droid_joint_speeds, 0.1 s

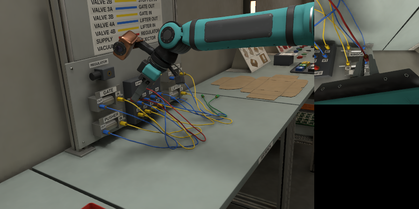R joints -34 2 93 18 51 -30, 651 458 203, 33 51 -79, -83 55 1, 14. Camera -236 702 472, 90 -31 -31, -35 -93 -7

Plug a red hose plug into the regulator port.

[-0.08, 0.27, -0.58, -0.62, 0.16, 1.12, 1.00]
